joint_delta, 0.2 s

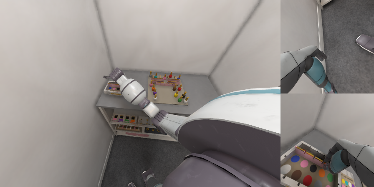R joints 35 12 -16 93 -12 -89 52, 768 -239 913, 8 0 -100, 77 -63 6, 0, tips 22 48 153, 30 68 154, 6 69 154. L joints -10 11 -4 49 1 -23 -5, 78 366 272, -48 25 -84, -85 9 51, 119, tips 22 14 152, 30 -130 154, 6 -130 154. Torso joints 563. Base. Head -32 49. Camera 102 -41 1541, 56 -35 -75, -52 -85 0

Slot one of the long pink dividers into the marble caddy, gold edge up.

R500500500499500501500499t500501500i500500500 Li500500500m500500500 B500500500 E500500
